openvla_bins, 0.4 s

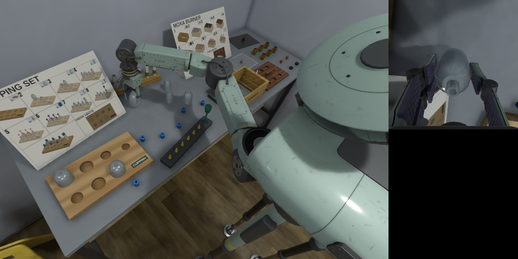R -287 -152 993, -12 60 79, 82 51 -26, 46. Base. Camera 1610, 11 -61 -79

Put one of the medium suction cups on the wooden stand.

164 161 79 130 115 110 86 128 128 128
